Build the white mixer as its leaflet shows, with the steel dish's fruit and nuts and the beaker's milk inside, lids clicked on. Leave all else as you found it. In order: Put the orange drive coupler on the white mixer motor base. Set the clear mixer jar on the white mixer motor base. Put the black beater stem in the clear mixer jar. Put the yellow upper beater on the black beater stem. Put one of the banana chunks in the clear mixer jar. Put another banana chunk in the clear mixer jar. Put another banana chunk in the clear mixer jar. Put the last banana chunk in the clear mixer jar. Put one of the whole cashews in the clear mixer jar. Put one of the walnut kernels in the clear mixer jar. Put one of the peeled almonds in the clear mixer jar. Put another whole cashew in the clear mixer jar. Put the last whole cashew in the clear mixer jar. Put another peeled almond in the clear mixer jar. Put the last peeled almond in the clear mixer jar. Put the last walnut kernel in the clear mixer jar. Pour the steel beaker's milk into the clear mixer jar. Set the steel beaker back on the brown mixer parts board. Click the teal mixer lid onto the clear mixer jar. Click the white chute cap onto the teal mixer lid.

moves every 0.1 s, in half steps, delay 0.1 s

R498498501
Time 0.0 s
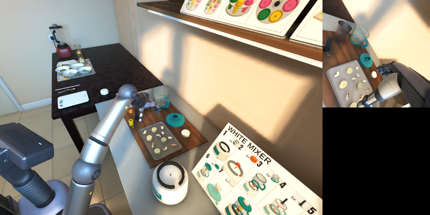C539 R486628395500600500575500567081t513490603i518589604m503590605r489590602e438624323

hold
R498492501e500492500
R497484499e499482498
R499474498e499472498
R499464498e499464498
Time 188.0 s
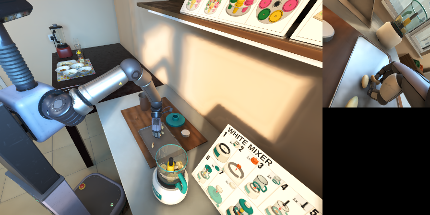C539 R497680407500600500493500400002t514528590i516547591m506537562r492534555e469573404

R498488500t501504499i501497499r500500497
R496472496i500496499m500500497
R491452485t500501500i500499500r500500498
R484436471i500499500m500500497r500500498
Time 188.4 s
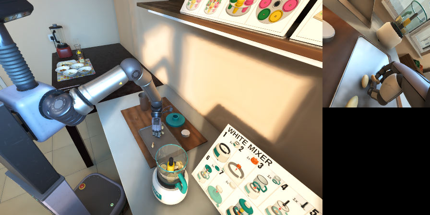C539 R497679408500600500494500400001t515529590i516547591m506537559r492534552e469572403

R478422454500504500500r500501498
R471412437m500500499e476412446
R464404423500506500500i500498499r500501500e467406435
R459400412498506500500e458404426
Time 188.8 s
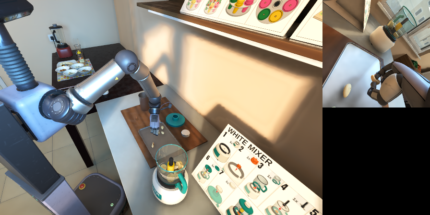C539 R493665400500600501492501400001t515528590i516547591m506537556r492535550e465556394

R457400406498508500500t500502499i500497499e449408418
R456400404498510500500t500503499e441412413
R456402402500510500500r500500499e431418410
R456402402498510502500t501504499i501496499m500500499e414422423
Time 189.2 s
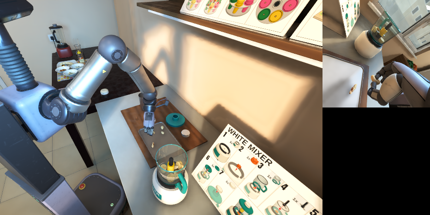C539 R487649385501600501488501401001t515528590i516547591m506537556r492535550e456541379

R458402400498510502500i501496498r500500498e394428451
R464400401498510502500m500501498e374438492
R476398400498510500500r500501499e369450525
R492398401498510500500e386468539
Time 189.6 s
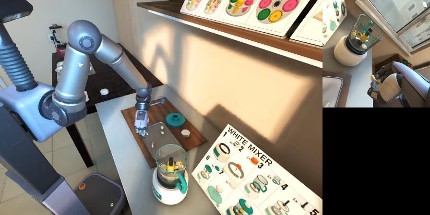C539 R481635370500600501483501401001t515529590i516546591m506537555r492535549e442532373

R514400403500510500500e421482532
R538406405500508500500e462494519
R563416411498508500500e506500500
R583426418498508500500e540510497
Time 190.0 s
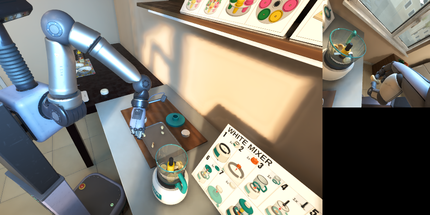C539 R483617351500600501477501403001t515529590i516546591m506538554r492536548e428527378

R602442428498508500500e573520496
R614458437498508500500e591528489
R611486445e600536480
R600514452498506498500
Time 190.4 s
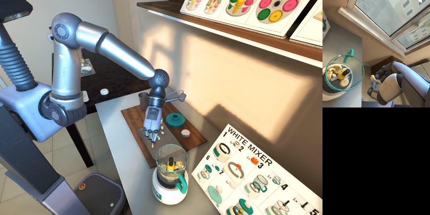C539 R500607339500600501472501404001t515529590i516546591m506538554r492536548e441531375

R579550462498506498500
R558580475
R535604487
R516610495
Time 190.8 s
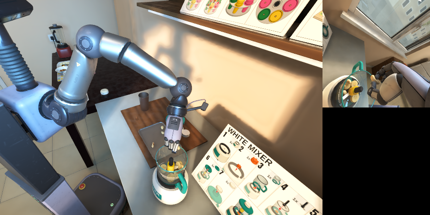C539 R513616333500600500470500405001t515529590i516546591m506538554r492536548e455539372

R504596498
R498574502
R496546502i500497499
R498524502t500502499i500498499m500499501r500499501
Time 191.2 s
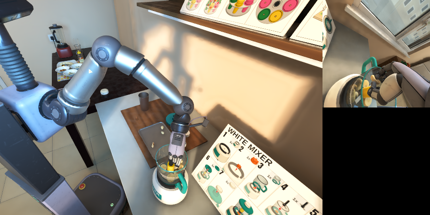C539 R515632332500600500469500405001t515529590i516546591m506538554r492536548e461544371

Rm500499502
Rr500499502
Rm500500502
hold
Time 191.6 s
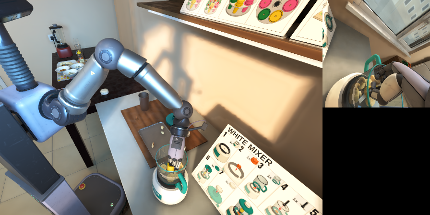C539 R515634333500600500470500405001t515528590i516547591m506537557r492535550e462545371

hold
Rt500501500i500499500
R498492502t500500501i500499500m500500499
R498474502t500498500i500501500
R498450502t500497499i500503499
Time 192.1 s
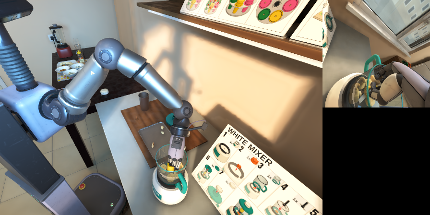C539 R515633333500600500470500405002t515527591i515547592m506537556r492535550e461544371

R498420502500498500500t500496499i500504499
R496398506500492500500t500493501i499510500m500500502r500500501e454462498
R494394522500484500500t500495500i499509500m500500504r500499503e445460508
R491406541500476500500m500500505r500499504
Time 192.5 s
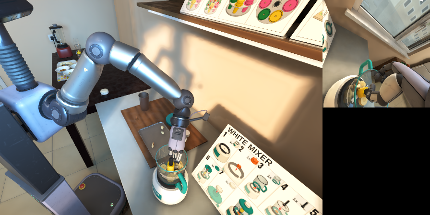C539 R515620333500600500472500404011t515522591i515554591m506537557r492535551e457540370

R486436569500470500500
R485466589500466500500m500500502r500500502
R482496603500460500500m500500501
R483518609500456500500t499500501e465488541
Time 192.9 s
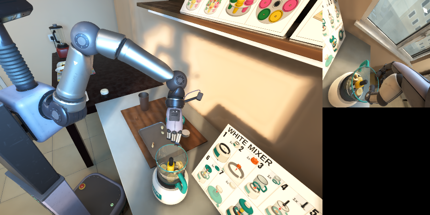C539 R513611346501600500492500400015t515520590i514558591m506537561r492534555e445533375

R481532607500454500500m500500501
R482540603500452500500
R482546599500452500500
R484548593500452500500
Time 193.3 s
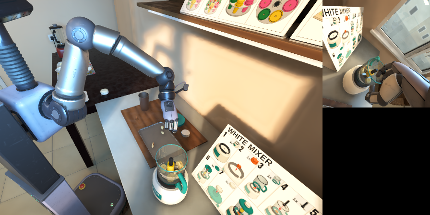C539 R510616362501600500515500401015t514520591i514558591m506537562r492534555e441532380

R485552589500452500500
R485554587500452500500e493510540
R485556585500452500500e494512544
R485558583500452500500e498516548
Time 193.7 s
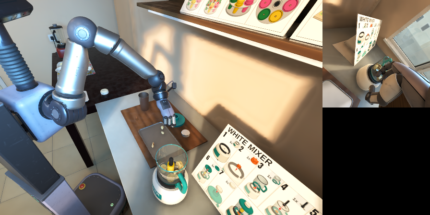C539 R508626378500600499545499411015t514520591i514558591m506537562r492534555e439534388

R485560581502452500500e500520548
R486564579502452500500e502524552
R486566579502452500500e501530560
R486570579500454500500
